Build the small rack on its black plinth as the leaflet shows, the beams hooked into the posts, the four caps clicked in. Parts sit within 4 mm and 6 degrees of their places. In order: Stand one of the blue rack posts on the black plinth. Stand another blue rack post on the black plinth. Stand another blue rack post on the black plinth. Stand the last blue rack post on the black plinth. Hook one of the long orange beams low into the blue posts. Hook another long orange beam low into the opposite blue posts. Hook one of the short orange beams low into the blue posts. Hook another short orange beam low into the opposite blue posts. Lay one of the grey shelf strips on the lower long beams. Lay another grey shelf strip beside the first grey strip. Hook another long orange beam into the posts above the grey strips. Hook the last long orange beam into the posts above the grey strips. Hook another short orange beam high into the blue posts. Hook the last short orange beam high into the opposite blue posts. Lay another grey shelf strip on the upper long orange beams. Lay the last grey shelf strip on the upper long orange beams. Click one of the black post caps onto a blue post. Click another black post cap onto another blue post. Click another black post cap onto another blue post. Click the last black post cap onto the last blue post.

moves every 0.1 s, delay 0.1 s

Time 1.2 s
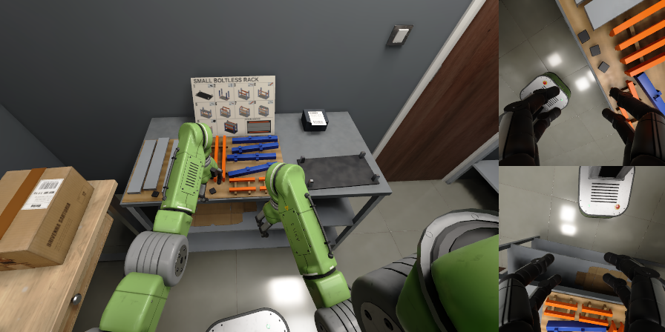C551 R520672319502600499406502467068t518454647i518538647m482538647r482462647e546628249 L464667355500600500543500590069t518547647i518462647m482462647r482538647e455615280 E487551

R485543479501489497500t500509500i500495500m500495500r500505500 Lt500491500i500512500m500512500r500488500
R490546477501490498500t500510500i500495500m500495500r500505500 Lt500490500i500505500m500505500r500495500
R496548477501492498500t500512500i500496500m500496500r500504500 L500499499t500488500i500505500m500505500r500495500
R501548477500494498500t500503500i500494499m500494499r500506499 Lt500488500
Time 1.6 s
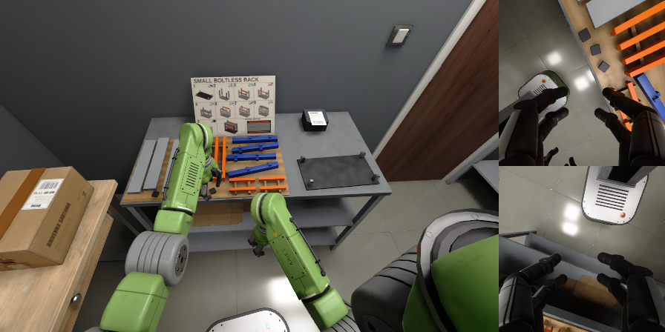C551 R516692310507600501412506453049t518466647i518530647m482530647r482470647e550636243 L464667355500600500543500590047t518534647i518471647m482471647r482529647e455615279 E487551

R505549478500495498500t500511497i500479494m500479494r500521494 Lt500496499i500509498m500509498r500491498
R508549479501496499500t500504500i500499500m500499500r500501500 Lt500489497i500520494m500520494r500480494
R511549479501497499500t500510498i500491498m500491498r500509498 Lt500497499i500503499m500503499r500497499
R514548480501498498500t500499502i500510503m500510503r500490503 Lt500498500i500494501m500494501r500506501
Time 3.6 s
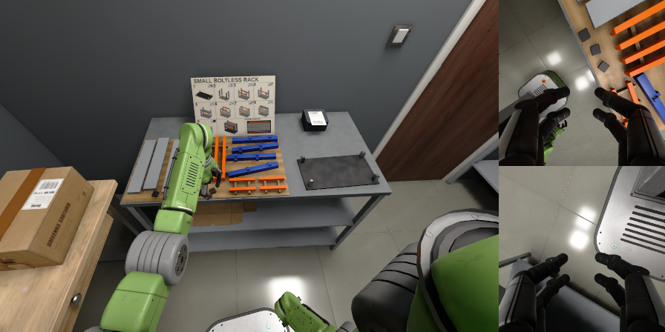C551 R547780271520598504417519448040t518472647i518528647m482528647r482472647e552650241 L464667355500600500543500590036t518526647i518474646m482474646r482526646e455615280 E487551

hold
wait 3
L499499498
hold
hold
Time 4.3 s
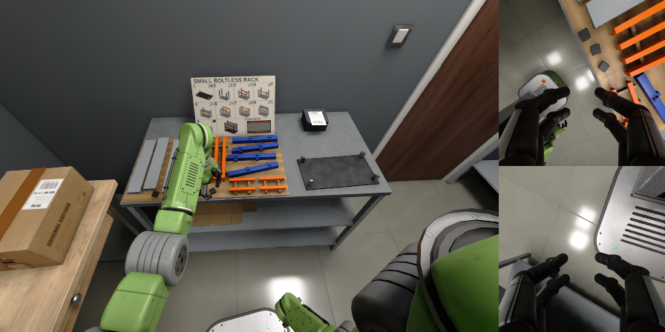C551 R546780271520598504417519448040t518472647i518528647m482528647r482472647e552650241 L463667355500600500543500590036t518526647i518474646m482474646r482526646e455615279 E487551

hold
B503498498
B512493494
B523485488
R501501502 B533478482
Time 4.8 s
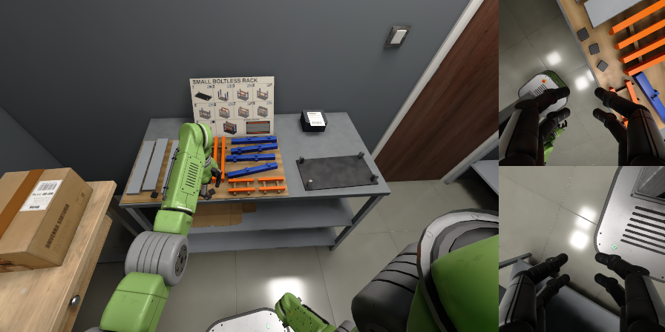C550 R547780273521598504417520448040t518472647i518528647m482528647r482472647e554650245 L464666357501600501543499590036t518526647i518474646m482474646r482526646e457616284 E487551

B541473477
B548469474
B550467473
B550467473
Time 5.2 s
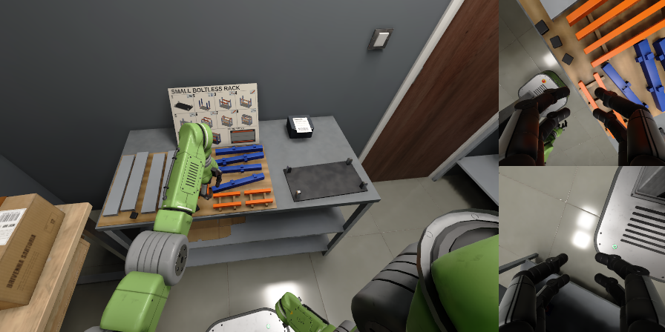C551 R547780271520598504417519448040t518472647i518528647m482528647r482472647e554650243 L463667355500600500543500590036t518526647i518474646m482474646r482526646e457615283 E487551

B547468474
B541472477
B533478481
B524485486
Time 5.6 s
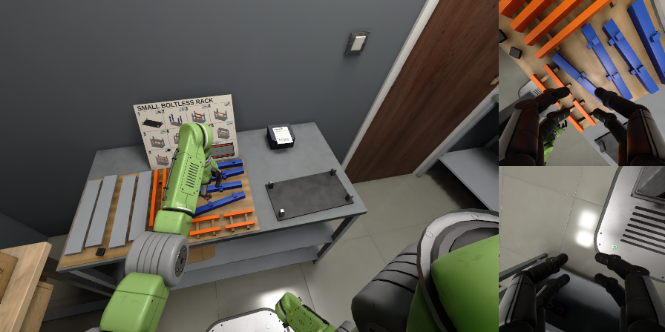C551 R546781270520598503417519448040t518472647i518528647m482528647r482472647e553650240 L463667354500600499543500590036t518526647i518474646m482474646r482526646e455615279 E487551

B513492493
hold
hold
L499498497
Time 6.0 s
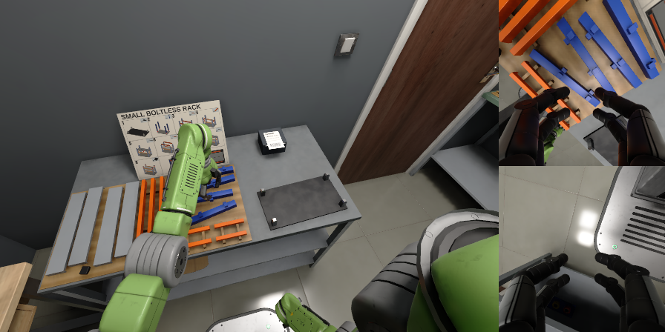C551 R546780270520598504417519448040t518472647i518528647m482528647r482472647e552650239 L463667354500600500543500590036t518526647i518474646m482474646r482526646e454615277 E487551

hold
hold
hold
hold
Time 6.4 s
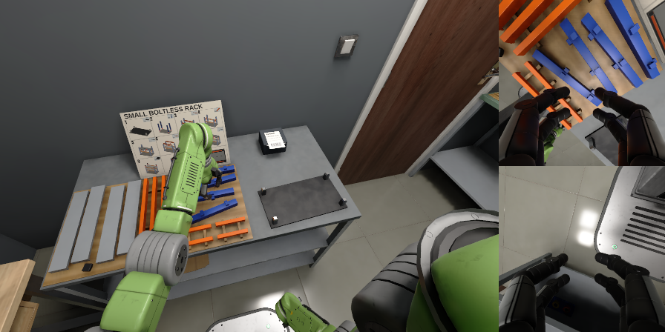C551 R547780271520598504417519448040t518472647i518528647m482528647r482472647e552650241 L463667356500600500543500590036t518526647i518474646m482474646r482526646e455615280 E487551

hold
hold
hold
L504502500500495500500
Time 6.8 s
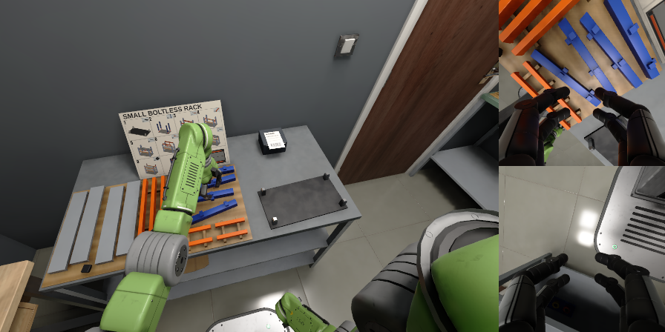C551 R547780271520598504417519448040t518472647i518528647m482528647r482472647e552650241 L463667355500600500543500590036t518526647i518474646m482474646r482526646e455615280 E487551

L510506503500488500500
L517509504500481500500
L523512505500475500500
L528515505501469500500
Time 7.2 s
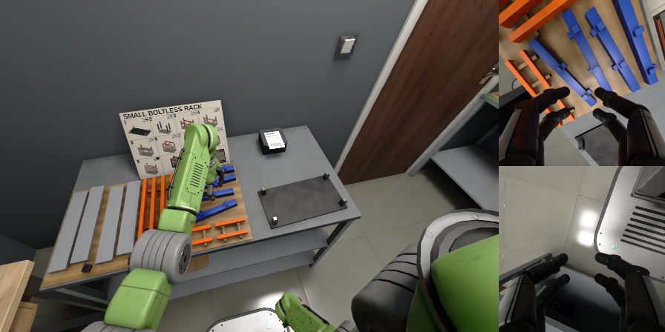C551 R547780271520598504417519448040t518472647i518528647m482528647r482472647e552650241 L469670357500600499522501597036t518526647i518474646m482474646r482526646e458617282 E487551

L531516504501466500500
L530515503500467500500
L526514503501471499500
L519515502501478499500
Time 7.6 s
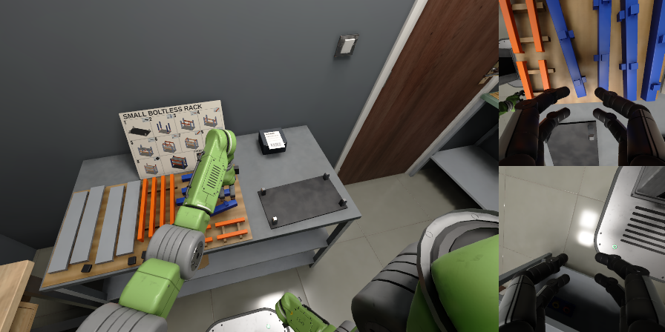C551 R546780271520598504417519448040t518472647i518528647m482528647r482472647e552650241 L482677359500600499474501597036t518526647i518474646m482474646r482526646e464619285 E487551

L512516501501485500500
L506513500501493500500
L502509499501498499500
L499505499
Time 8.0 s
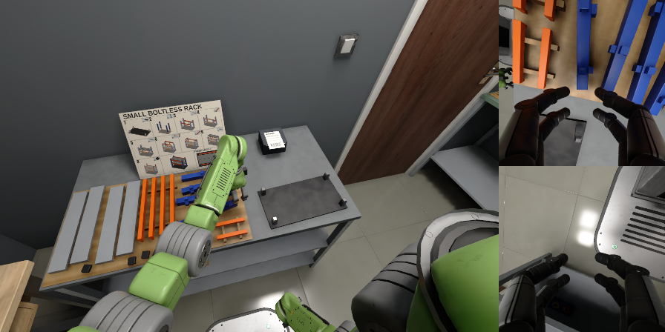C551 R546781271520598504417519448040t518472647i518528647m482528647r482472647e552650240 L487683360500600500457500590036t518526647i518474646m482474646r482526646e466620286 E487551

hold
hold
hold
hold
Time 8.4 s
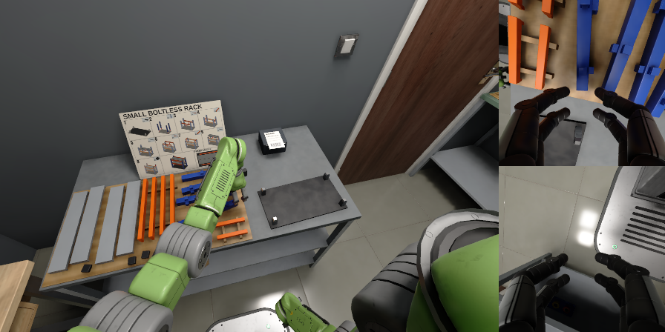C551 R546781271520598504417519448040t518472647i518528647m482528647r482472647e552650241 L487684360501600500457500590036t518526647i518474646m482474646r482526646e465621285 E487551

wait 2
L500506499
L501514499
L501518499499500501500
L500518499
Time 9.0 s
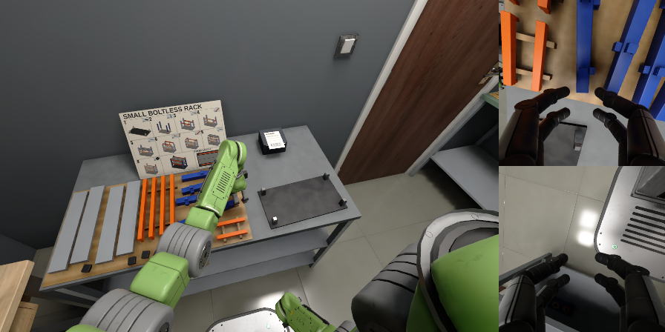C551 R547780271520598504417519448040t518472647i518528647m482528647r482472647e552650241 L487690360500600499457500590036t518526647i518474646m482474646r482526646e466621287 E487551

L500518499
L500516499
L500512499
L499509499
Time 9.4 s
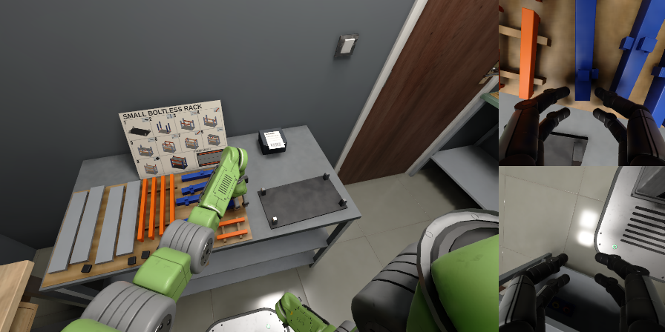C551 R546780271520598504417519448040t518472647i518528647m482528647r482472647e552650240 L487697360499600499457500590036t518526647i518474646m482474646r482526646e466621288 E487551

L499506498
hold
hold
hold
Lt500495500i500504500m500504500r500496500
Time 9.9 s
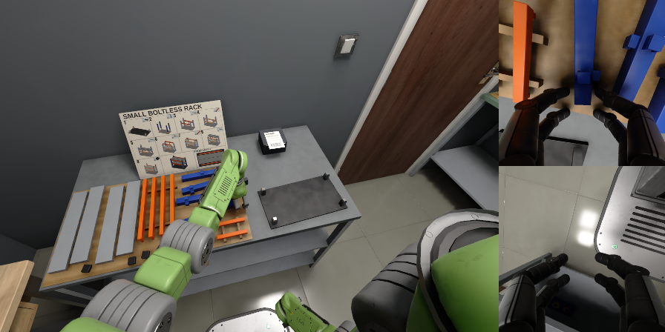C551 R546780271520598504417519448040t518472647i518528647m482528647r482472647e552650241 L487699360500600499457500590036t518526647i518474646m482474646r482526646e466621287 E487551

hold
Lt500495500
Lt500495500i500504500m500504500r500496500
Lt500495500i500504500m500504500r500496500
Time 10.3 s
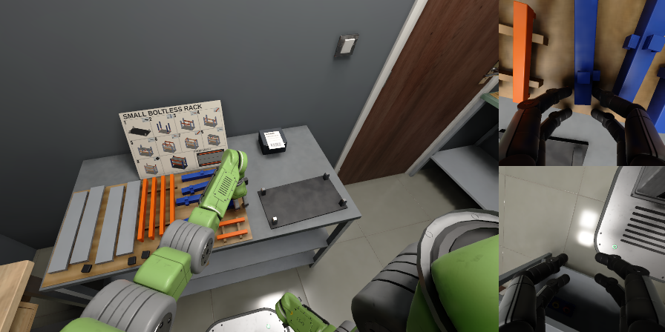C551 R546780271520598504417519448040t518472647i518528647m482528647r482472647e552650241 L487699360500600499457500590026t518520647i518478646m482478646r482522646e466621287 E487551

Lt500495500
Lt500501500i500504500m500504500r500496500
Li500499501m500504501r500496501
Li500499500
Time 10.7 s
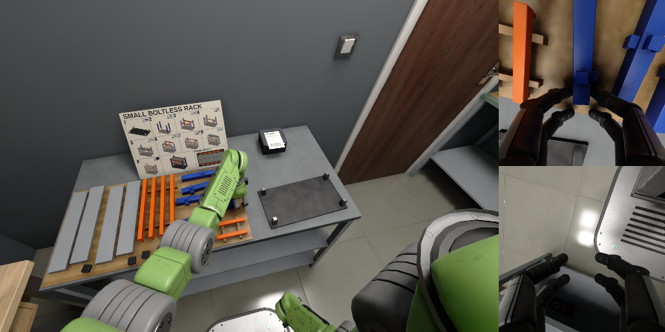C551 R546780271520598504417519448040t518472647i518528647m482528647r482472647e552650241 L487699360500600499457500590023t518519647i518480647m482482646r482518646e466621287 E487551

Lm500504500r500496500
Lm500506500r500494500
Lm500506500r500494500
Lm500505500r500495500
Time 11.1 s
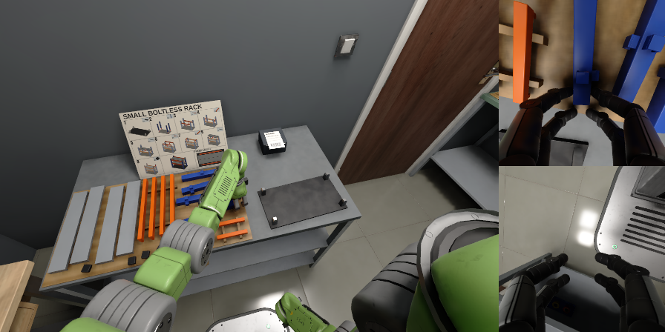C551 R546780271520598504417519448040t518472647i518528647m482528647r482472647e552650241 L487699360500600499457500590025t518520647i518479646m482488647r482512647e466621287 E487551

Lm500506500r500494500
Lm500506500r500494500
Lm500506500r500494500
Lt500490497i500514496m500512494r500488494
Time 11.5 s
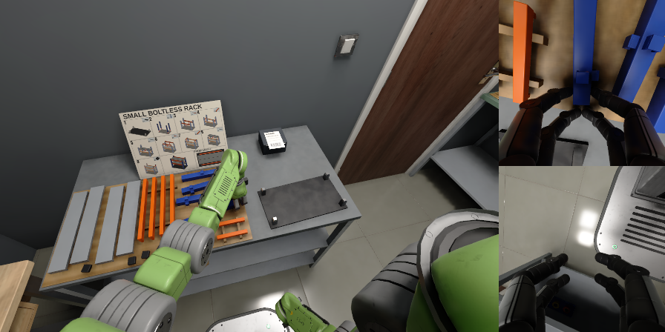C551 R546780271520598504417519448040t518472647i518528647m482528647r482472647e552650241 L487699360500600499457500590025t518520647i518479646m482493647r482507647e466621287 E487551

Lt500498500i500502500m500503499r500497499
Lm500503499r500497499
Lt500491496i500513495m500516492r500484492
Lt500481492i500527488m500529483r500471483
Lt500476488i500534482m500536476r500464476
L499495499m500535476r500465476
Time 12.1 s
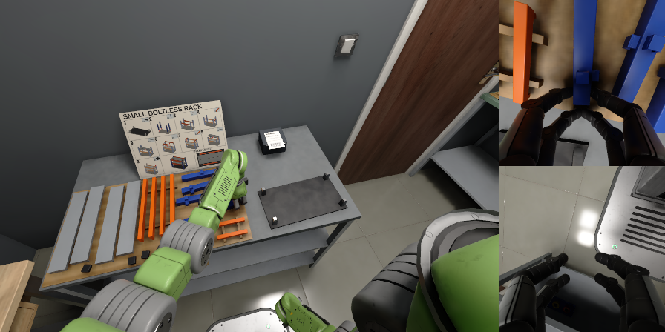C551 R546780271520598504417519448040t518472647i518528647m482528647r482472647e552650241 L487699360500600499457500590018t518517646i518482646m482495647r482505647e466621287 E487551

L499488499
L499481499
L498475498
L495470498
